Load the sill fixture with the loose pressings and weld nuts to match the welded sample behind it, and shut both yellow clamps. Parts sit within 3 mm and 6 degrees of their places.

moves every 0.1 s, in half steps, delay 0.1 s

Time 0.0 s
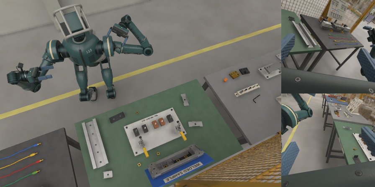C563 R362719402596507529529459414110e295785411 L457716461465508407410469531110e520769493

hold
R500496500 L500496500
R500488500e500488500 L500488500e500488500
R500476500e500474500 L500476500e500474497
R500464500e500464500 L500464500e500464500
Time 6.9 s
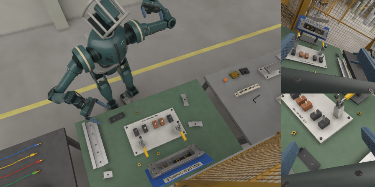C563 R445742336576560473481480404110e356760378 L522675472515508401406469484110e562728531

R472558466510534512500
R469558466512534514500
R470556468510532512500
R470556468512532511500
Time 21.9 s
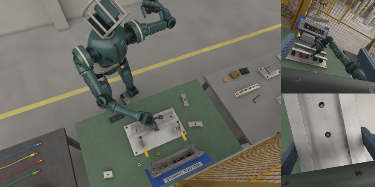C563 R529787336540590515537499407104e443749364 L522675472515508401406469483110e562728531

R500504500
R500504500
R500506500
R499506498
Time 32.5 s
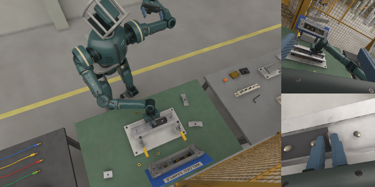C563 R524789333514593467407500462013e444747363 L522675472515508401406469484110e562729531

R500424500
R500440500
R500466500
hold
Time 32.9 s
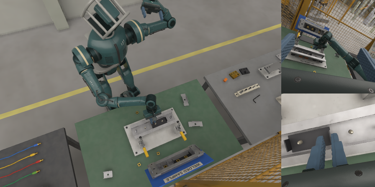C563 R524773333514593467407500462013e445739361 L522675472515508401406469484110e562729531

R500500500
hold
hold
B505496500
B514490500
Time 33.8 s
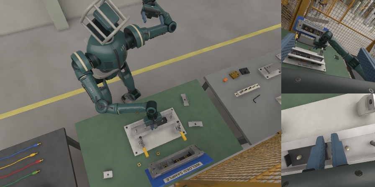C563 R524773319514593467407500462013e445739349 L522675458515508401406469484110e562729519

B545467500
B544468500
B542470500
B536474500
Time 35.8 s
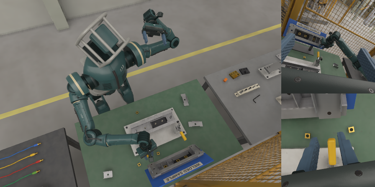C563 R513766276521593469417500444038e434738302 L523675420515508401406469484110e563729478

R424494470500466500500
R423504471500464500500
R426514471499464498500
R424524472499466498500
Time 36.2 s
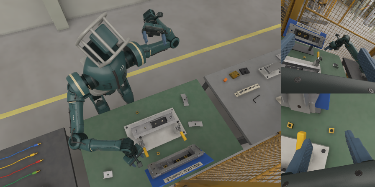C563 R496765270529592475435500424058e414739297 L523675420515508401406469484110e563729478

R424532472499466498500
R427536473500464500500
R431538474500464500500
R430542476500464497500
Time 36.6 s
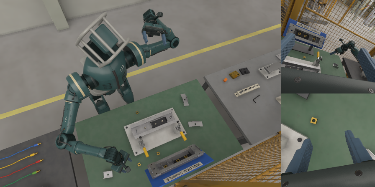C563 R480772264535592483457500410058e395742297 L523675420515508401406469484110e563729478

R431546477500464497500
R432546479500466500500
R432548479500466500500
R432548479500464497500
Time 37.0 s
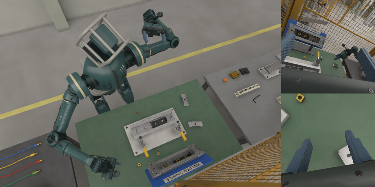C563 R465782259540591493482500402058e381743301 L523675420515508401406469484110e563729478

R432548479500464497500
R436546480502466499500
R451542486500474500500
R468536490500482500500
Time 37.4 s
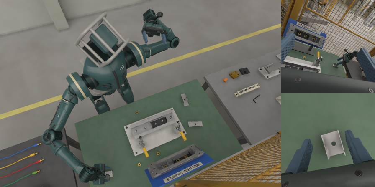C563 R451792254542591503507500400058e374744304 L523675420515508401406469484110e563729478

R486522496500490500500
R497506500
R500500500
hold
R500504500
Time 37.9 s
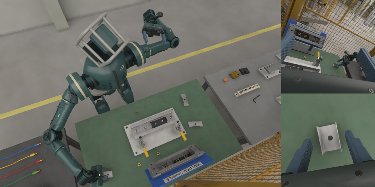C563 R448795254542591506514500401058e374745304 L523675420515508401406469484110e563729478

R498518501500502500500
R497532503
R500534500500502500500
R506530500
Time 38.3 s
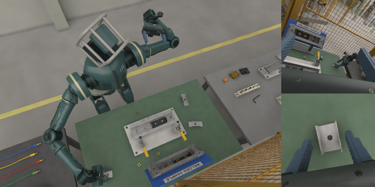C563 R448799254542591505513500401058e374746305 L523675420515508401406469484110e563729478

R507528502
R504526502
R503516500
hold
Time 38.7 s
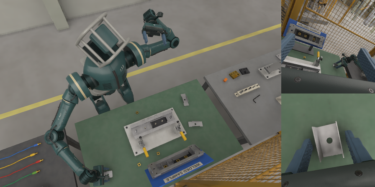C563 R449805254542591505512500401058e375748305 L523675420515508401406469484110e563729478

hold
R500500500500500500460
R500500500500500500460
R500500500500500500460
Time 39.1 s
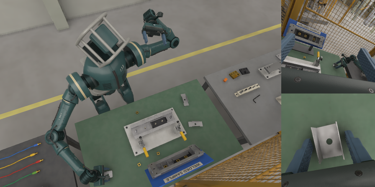C563 R449806254542591505512500401053e375749305 L523675420515508401406469484110e563729478

R500498500500500500460
R500498500500500500490
R500500500500500500490
R500500500500500500490
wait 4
R504480507500504500500
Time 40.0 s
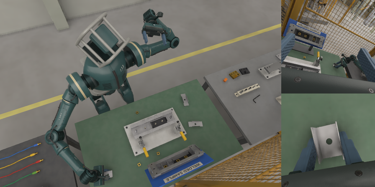C563 R449806254542591505512500401040e375749305 L523675420515508401406469484110e563729478

R510460518500508500500
R524454540498520501500
R537456566500530503500
R545460578500534503500
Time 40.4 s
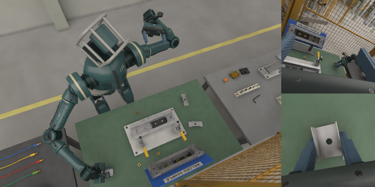C563 R452800258542591502504500400040e372746306 L523675419515508401406469484110e563729478

R547462578500536503500
R550464578500538503500
R550464578501538502500
R552462577501538502500
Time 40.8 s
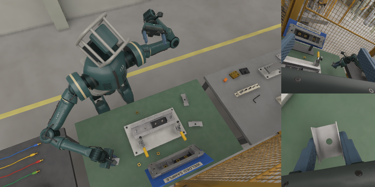C563 R462792276538592491478499402040e371745306 L523675420515508401406469484110e563729478

R555464577501536502500
R556466576501536502500
R559468576504538502500
R560468575504538502500
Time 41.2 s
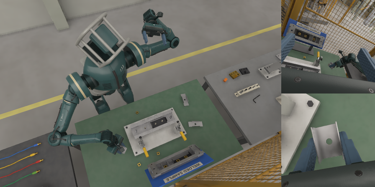C563 R473784293533593481452499412040e383749302 L523675420515508401406469483110e563729478

R563470575503536503500
R565474574501536502500e620504496
R569480572503536500500e620476496
R574486571503536500500e619454499
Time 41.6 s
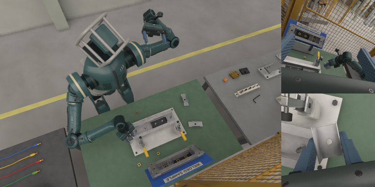C563 R487778309525594475430499428039e407752300 L523675420515508401406469483110e563729478

R575494567504536502500e616446507
R576508562504536502500e611448519
R576522553503534500500e599452527
R558532537502526499500e568468524
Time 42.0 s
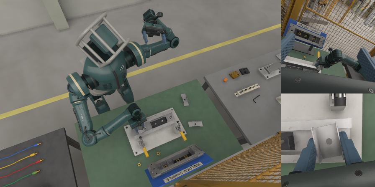C563 R503777323516594471413499450039e433742302 L523675420515508401406469483110e563728478

R535536520502518499500e540492519
R514524507
R504508502502502499500
hold
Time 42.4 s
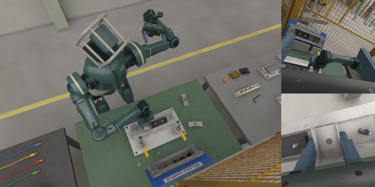C563 R512784328511595469407499463039e443738307 L523676420515508401406469484110e563729478

R499500498
hold
R498504501501500502500
R498510501
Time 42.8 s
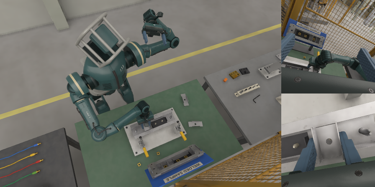C563 R512784328512595470407500464039e443738306 L523675420515508401406469484110e563729478

R497512500503498503500
R497510500
R498510501503500500500
R498512501
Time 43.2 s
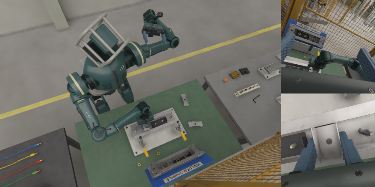C563 R512786328510595471407499463039e443740307 L523675420515508401406469484110e563729478

R500508497
R502504493
R502506496496500498500
R502508499489500496500
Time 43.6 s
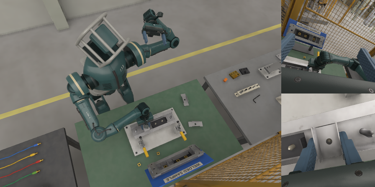C563 R512788328510596472407499463039e442740306 L523675420515508401406469484110e563729478

R502508499488500495500
R500508500488500495500
R498510501492500496500
R500510500496500498500
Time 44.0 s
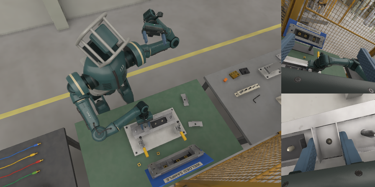C563 R512790328513593465407499463039e443741307 L523675420515508401406469484110e563729478

R500510500
R500512500
R500512500
R500510500
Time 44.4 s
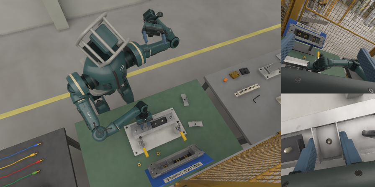C563 R512792328514592463407499463039e443742307 L523675420515508401406469484110e563729478

R500510500
R500512500
R500512500500500500511
hold
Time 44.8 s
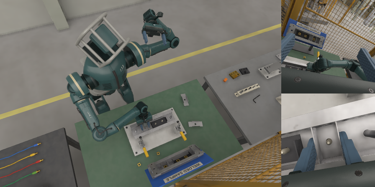C563 R512795328514592463407499463039e443743308 L523675420515508401406469484110e563729478

hold
hold
hold
hold
R500476500
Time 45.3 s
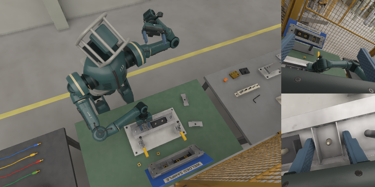C563 R512796328514592463407499463050e442744308 L523675420515508401406469484110e563729478

R500452500500498500500
R499432498499488498500
R497422497496478498500
R496420493496470498500
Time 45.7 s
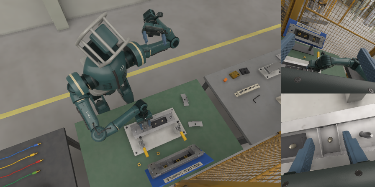C563 R511784328517591463410500457050e442739306 L523675420515508401406469484110e563729478

R491424489496464498488
R483428480495462497500
R475434471495462497500
R469448458496464498500
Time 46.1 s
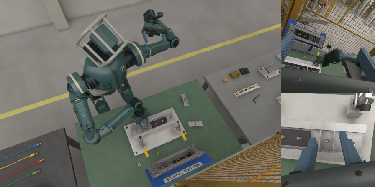C563 R509768325529590466424500435038e436730301 L523675420515508401406469484110e563729478

R465466446497464497500
R467480436496462495500
R469492432496462495500
R474502433497462497500
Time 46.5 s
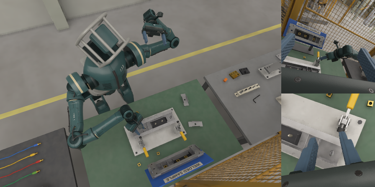C563 R501761313540588474446500416038e417726295 L523675420515508401406469484110e563729478

R479510429497464497500
R483518428497464497500
R486522431498462494500
R490528432498460494500
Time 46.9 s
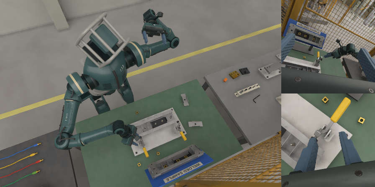C563 R497763298549586485471500404038e400729294 L523675420515508401406469484110e563729478

R493532433499460496500
R497538437499462496500
R499544440500462494500
R502548443500462494500
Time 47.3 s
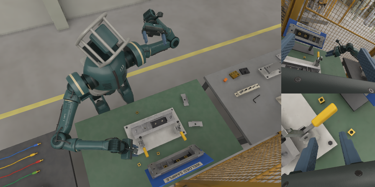C563 R496770284555584500499500400038e393732295 L523675420515508401406469484110e563729478

R503550448500462494500
R504556455500462494500
R508562459500462494500
R510566468502460496500
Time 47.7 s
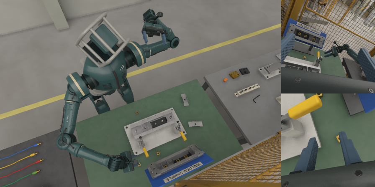C563 R497782272556581516527500404038e398738296 L523675420515508401406469484110e563729478

R509568477502462496500
R510560487502472496500
R507548496500480497500
R504526499
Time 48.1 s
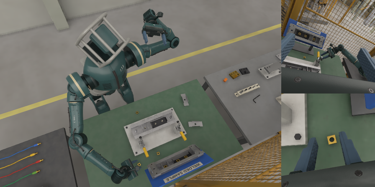C563 R499795267553579531550501413038e412745298 L523675420515508401406469483110e563729478

R502508499500498500500
hold
hold
R505512503
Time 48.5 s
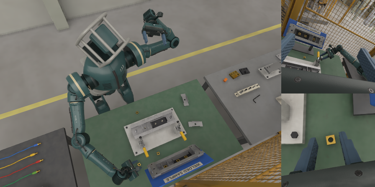C563 R499797267553579533552500415038e415746299 L523675420515508401406469483110e563729478

R510526505
R510534505
R505532503
R505528503499502498500
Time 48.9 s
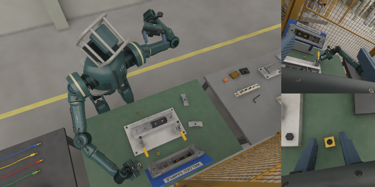C563 R501803268552579532552500415038e417748300 L523675420515508401406469484110e563729478

R505522503
R504512502
R501504502
hold
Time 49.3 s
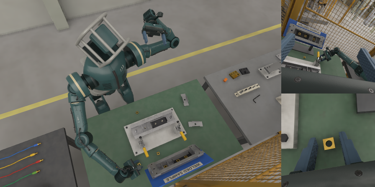C563 R502807268553579531552499414038e418750301 L523675420515508401406469484110e563729478

R500500500500500500462
hold
hold
hold
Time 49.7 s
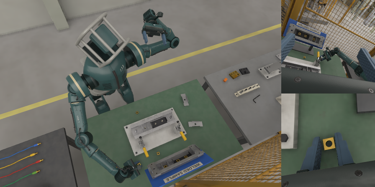C563 R502807269553579531552499414020e418750301 L523675420515508401406469484110e563729478

hold
hold
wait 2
R500476500
R500450500
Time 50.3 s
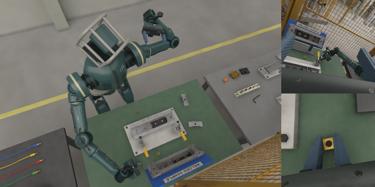C563 R502806269553579532552500414018e418750301 L523675420515508401406469484110e563729478

R500424500498502501500
R501410504500504503500
R505402512501506502500
R510402521500506500500
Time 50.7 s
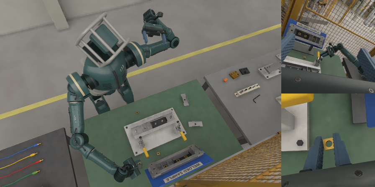C563 R502789270553579530550500413018e414744298 L523675420515508401406469484110e563729478

R517408535500504500500
R524418550500504500500
R536438567500504500500
R542460577500504500500
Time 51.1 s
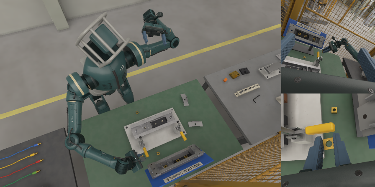C563 R507770279554579528546500411018e410736295 L523675420515508401406469484110e563729478

R550480584502504499500
R552496587502506499500e523494502
R551508588
R550516586499504498500
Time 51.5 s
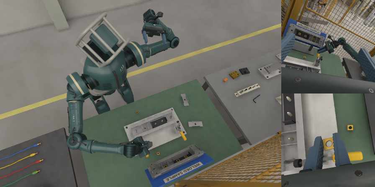C563 R517767298555579527543500410018e414734296 L523675420515508401406469484110e563728478

R548524588499506498500
R545528590500506500500
R538530588500504500500
R535534588502504499500
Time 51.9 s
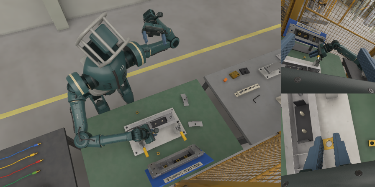C563 R528772317556579524540500408018e422736297 L523675420515508401406469484110e563729478

R527542587
R519548581500502500500
R511546559
R503542534
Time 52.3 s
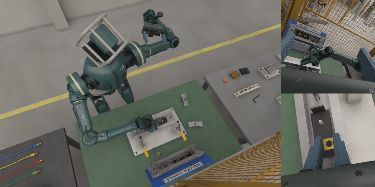C563 R533782335556579523538500408018e430740301 L523675420515508401406469484110e563728478

R499526514
hold
hold
R499502498
R499506498
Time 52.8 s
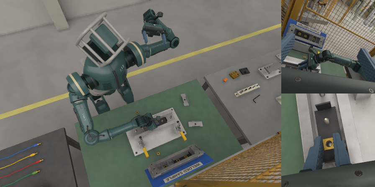C563 R533787338556579523538500408018e432743302 L523675420515508401406469484110e563728478

R500510500
R500510500
R500510500500500497500
R499510498
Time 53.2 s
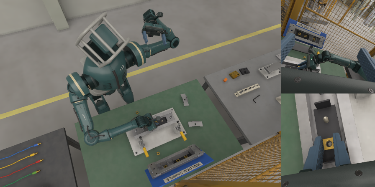C563 R533789338556579523538500408018e432744303 L523675420515508401406469484110e563729478

R497512500
R500512500
R500512500
R500512500
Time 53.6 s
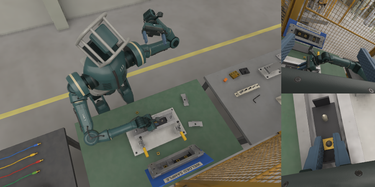C563 R533791338557579524538500407018e431746303 L523675420515508401406469484110e563729478

R500510500
R500510500
R500512500
R500512500
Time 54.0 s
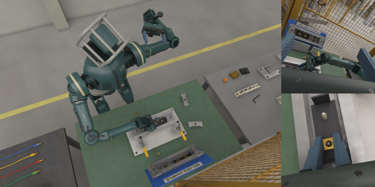C563 R533794338557578524538500408018e431747303 L523675420515508401406469484110e563729478

R500510500500502500510
R500506500500502500507
R500502500
hold
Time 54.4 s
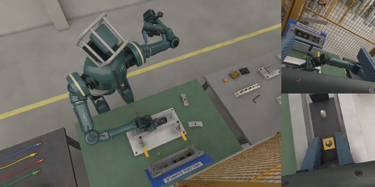C563 R533796338557579523537500407025e431748304 L523675420515508401406469484110e563729478

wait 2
R500478500 L517504483503504503500
R499454498 L535512460505510509500
R489438496498506501500 L546522437509516511500
R478436495500512503500 L544526428511518509500
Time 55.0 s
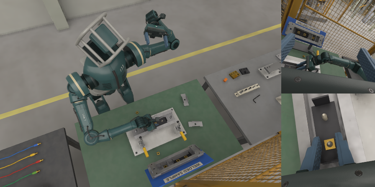C563 R533791338558578523537500407025e431746303 L527677415511510401407467486110e564732475

R483456499 L528518453
L510506484501502502500e507510481
R498500501498500501500e502492499 Le512498477
R486492496498506501500e489490493 L504506486503504500460
